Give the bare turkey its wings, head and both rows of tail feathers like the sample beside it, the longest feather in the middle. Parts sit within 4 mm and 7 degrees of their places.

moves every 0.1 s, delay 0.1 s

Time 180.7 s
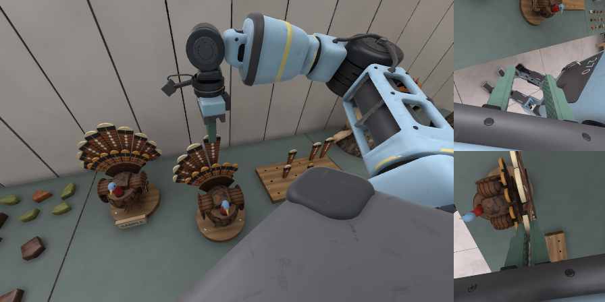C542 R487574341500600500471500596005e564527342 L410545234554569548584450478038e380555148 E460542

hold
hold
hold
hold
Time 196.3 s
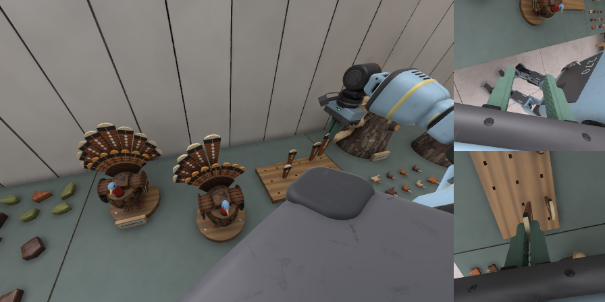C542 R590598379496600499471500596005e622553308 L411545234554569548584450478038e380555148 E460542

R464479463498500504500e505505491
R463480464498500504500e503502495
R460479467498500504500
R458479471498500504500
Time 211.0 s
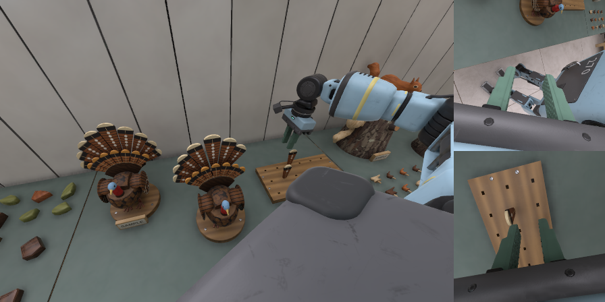C542 R555607376490599496471501596026e612548321 L411545234554569548584450478038e380555148 E460542

R520524513502500494500
R512522507501500496500
R505520503
R501516501
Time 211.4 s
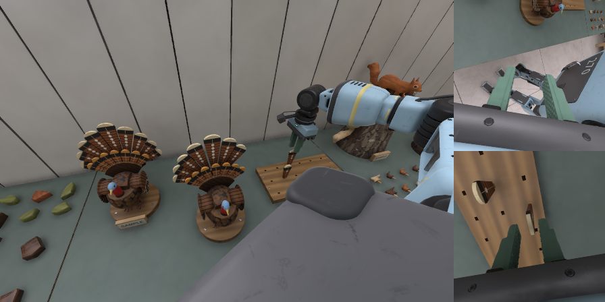C542 R565619383500600499471501596026e610549323 L411545234554569548584450478038e380555148 E460542

R499510500
hold
hold
R500500500
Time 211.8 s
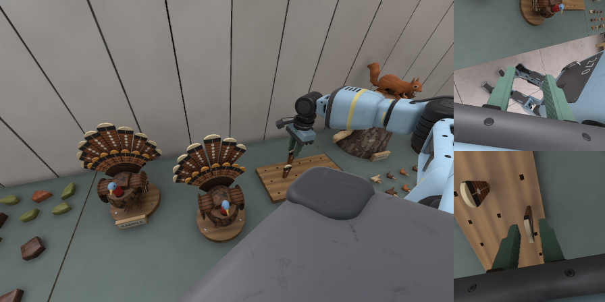C542 R565623383500600499471501596026e610549323 L411545234554569548584450478038e380555148 E460542

hold
hold
R500500500501500500474
hold
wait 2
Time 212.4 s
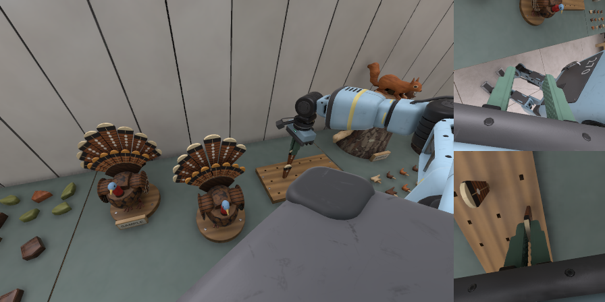C542 R565623383500600500471500596005e610549323 L411545234554569548584450478038e380555148 E460542

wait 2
R500497500
R500491500
R498484498499500501500
R495480496499500503500
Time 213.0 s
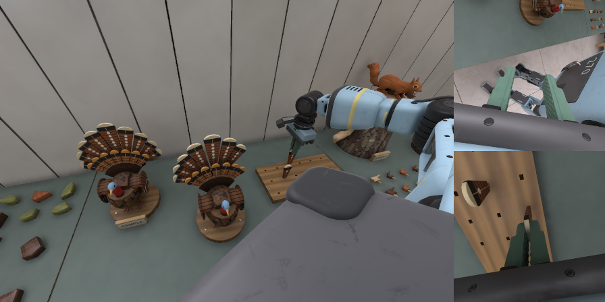C542 R565620383500600500471500596005e610549322 L411545234554569548584450478038e380555148 E460542

R486478491498500507500
R476477484496500512500
R469477478495500516500
R465478476495500518500
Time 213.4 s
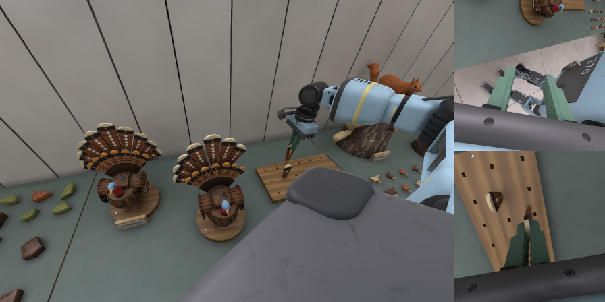C542 R559612379490599497471500596005e612548320 L411545234554569548584450478038e380555148 E460542

R463479475494500519500
R463479475494500519500
R463479475495500519500
R463479475495500519500
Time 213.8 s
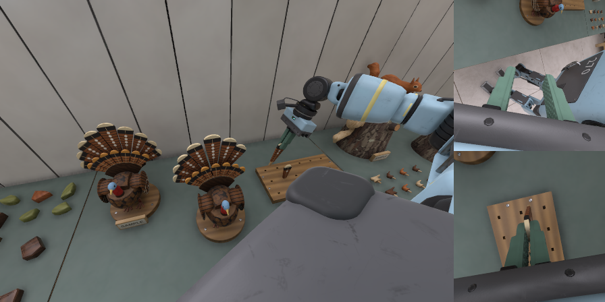C542 R541601366460591488471500596005e616548316 L411545234554569548584450478038e380555148 E460542

R464480475494500518500
R465480476494500518500
R466483478495500517500
R470488481497500514500e501503500
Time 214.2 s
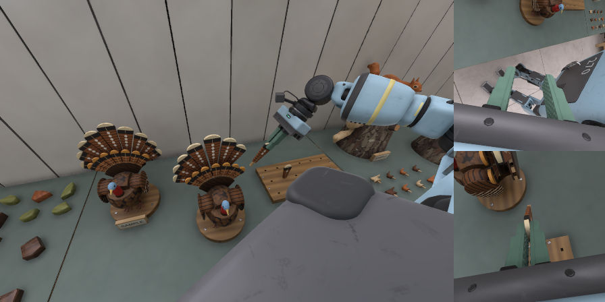C542 R526592356438576481471501596005e618548314 L411545234554569548584450478038e380555148 E460542

R475495485498500510500e499503502
R481501490498500506500e497502504
R488503495499500503500e497500504
R495504498e498500502
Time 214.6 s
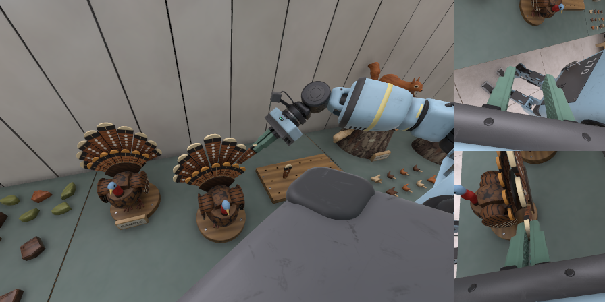C542 R517590350429567479471500596005e617548315 L411544234554569548584450478038e380555148 E460542

R499501500e500500501
Re500500500
R500500500
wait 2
R498502499
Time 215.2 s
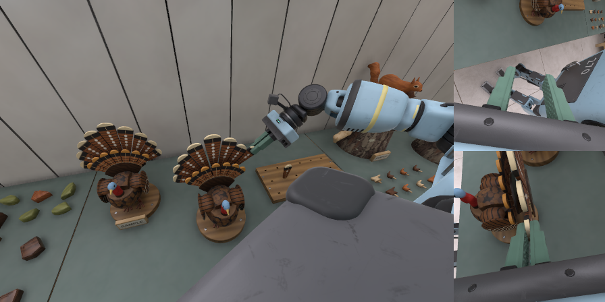C542 R516591349429567478471500596005e617548315 L411545234554569548584450478038e380555148 E460542

R496503499
R495505499
R496505499
R497503499
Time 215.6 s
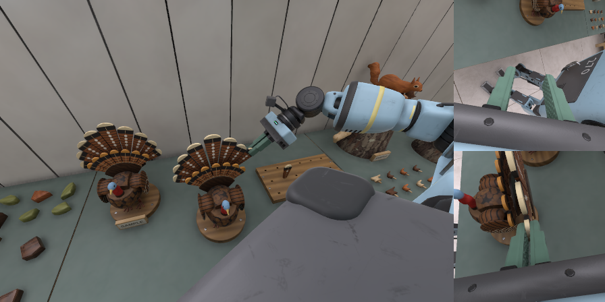C542 R514593349429567478471500596005e616548316 L411545234554569548584450478038e380555148 E460542

hold
hold
hold
R497504499
R493507498
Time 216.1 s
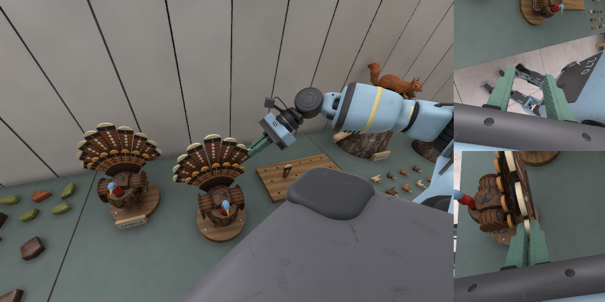C542 R513594348429567478471500596005e616548317 L411545234554569548584450478038e380555148 E460542

R493507498
R495504499500500500512
R497502499
hold
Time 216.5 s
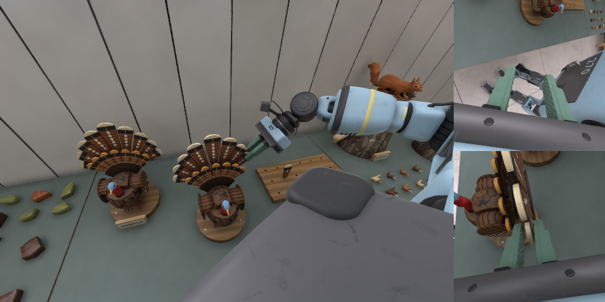C542 R511596348428566478471500596017e614548318 L411545234554569548584450478038e380555148 E460542

hold
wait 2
R505496502
R511491503
R517490505501500498500
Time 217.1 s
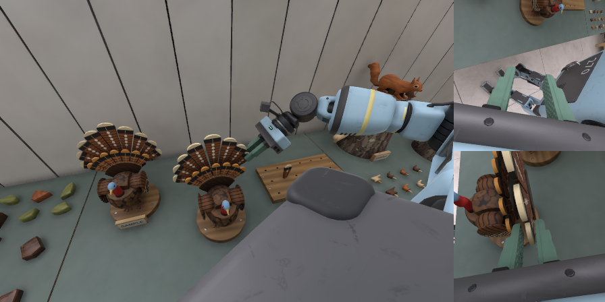C542 R512595348429567478471501596017e616548317 L411545234554569548584450478038e380555148 E460542

R521493506502500495504
R525501508503500490500
R527509510503500486504
R528515510504500483500
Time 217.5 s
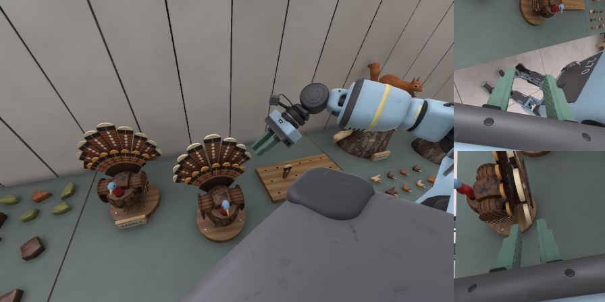C542 R522593351436574481471500596025e618547314 L411545234554569548584450478038e380555148 E460542

R528519510505500481500
R528520510506500481500
R527520510505500482500
R527520510505500481500
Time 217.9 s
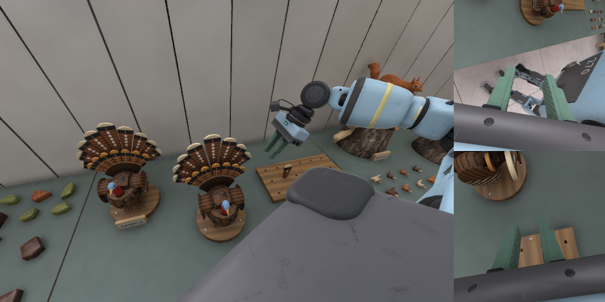C542 R532600355455588486471500596025e617547315 L411545234554569548584450478038e380555148 E460542

R528520510505500481500
R528520510505500481500
R527520510505500481500
R525520509505500483500
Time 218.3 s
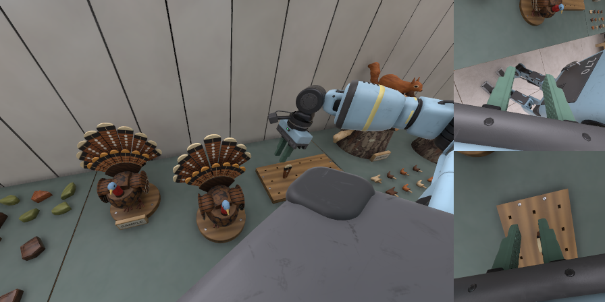C542 R544609360481598494471501596025e616547316 L411545234554569548584450478038e380555148 E460542

R523521508505500485500
R518523506504500489500
R513525505502500492500
R507522503
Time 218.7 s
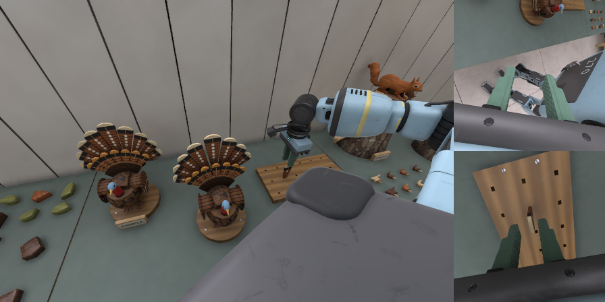C542 R554618363503600501471500596025e614548319 L411545234554569548584450478038e380555148 E460542

R503517501
R501510500
R500504500
hold
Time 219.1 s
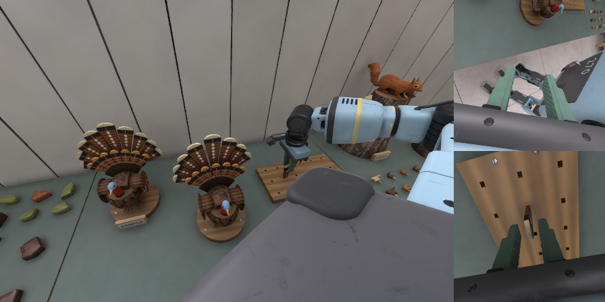C542 R556626364506600501471500596025e613549320 L411545234554569548584450478038e380555148 E460542

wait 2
R500500499500500499475
hold
R499500500500500500500
hold
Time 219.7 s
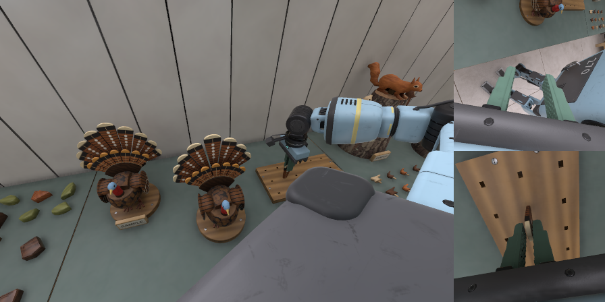C542 R556626364507600502471501596005e612549320 L411545234554569548584450478038e380555148 E460542

R500499500
R500493500
R500487500
R497483499500500502500
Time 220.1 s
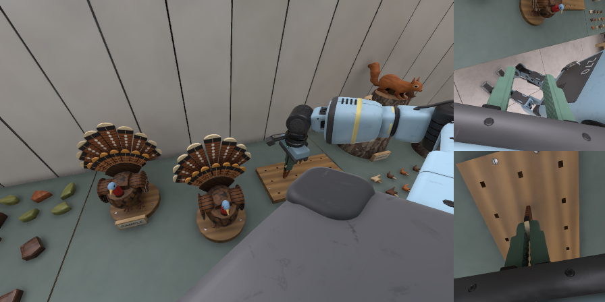C542 R556625364507600501471501596005e613549320 L411545234554569548584450478038e380555148 E460542

R494481498499500505500
R490483496497500510500
R486486495496500514500
R482488494495500517500
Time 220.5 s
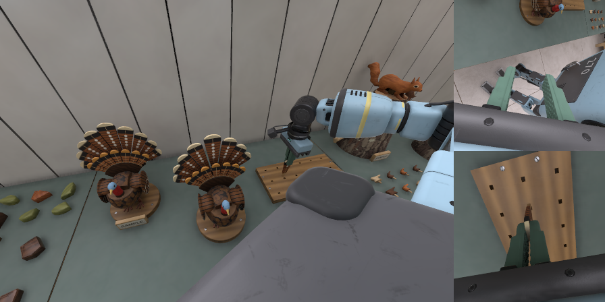C542 R552617363496600499471500596005e615547317 L411545234554569548584450478038e380555148 E460542

R481490493495500518500
R480490493495500519500
R480490493495500519500
R480490493495500519500
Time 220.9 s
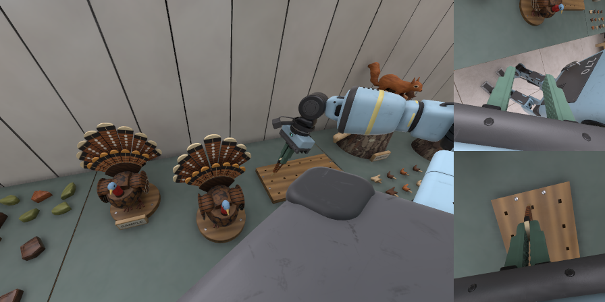C542 R544612360470595491471500596005e618546314 L411545234554569548584450478038e380555148 E460542

R480490492494500519500
R481490493494500519500
R481490493495500519500
R481489493495500519500
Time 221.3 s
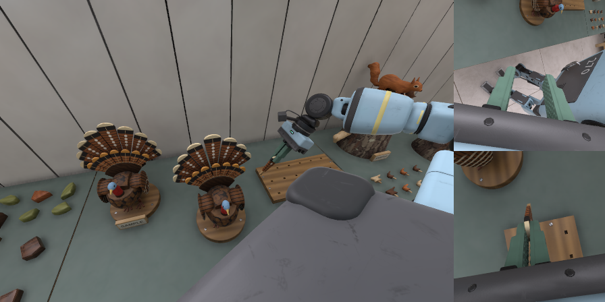C542 R536608356445582483471501596005e620546312 L411545234554569548584450478038e380555148 E460542

R481489493495500519500
R481490493495500518500
R482490493495500516500
R482492494496500514500
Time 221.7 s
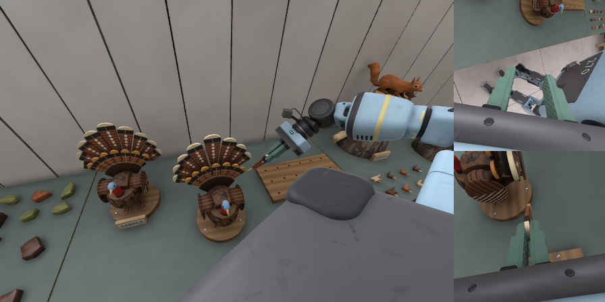C542 R527603353425562477471500596005e620547312 L411545234554569548584450478038e380555148 E460542

R483496494497500511500
R484500494498500507500
R486503495499500504500
R492503497
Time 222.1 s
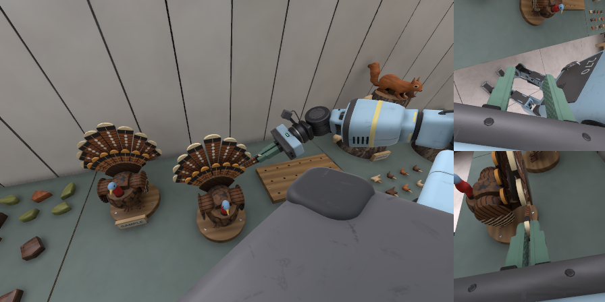C542 R521602351418551475472501596005e618548313 L411545234554569548584450478038e380555148 E460542

R497501499
R499500500
hold
hold
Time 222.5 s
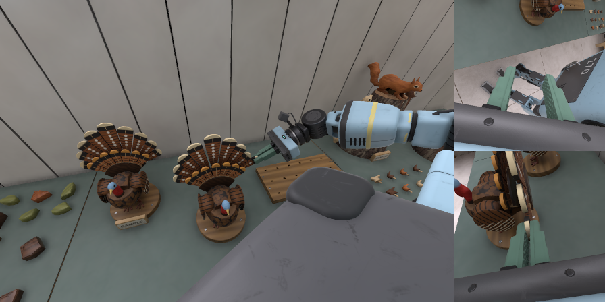C542 R519602350417550475471500596005e618548314 L411545234554569548584450478038e380555148 E460542

hold
R499501499
R498502498500499500500
R497502498
R496502499
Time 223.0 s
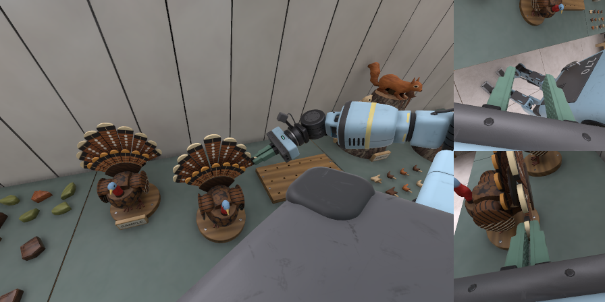C542 R518603350417550474471500596005e617548315 L411545234554569548584450478038e380555148 E460542

R496502499
R497502499
R498501499
hold
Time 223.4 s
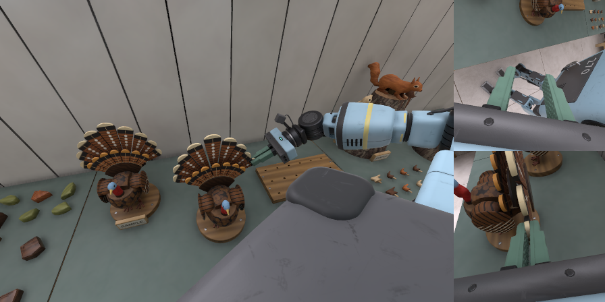C542 R517604349417550474471500596005e617548316 L411545234554569548584450478038e380555148 E460542

hold
R500500500
R499501500
R496502499
R492504498
R491504497
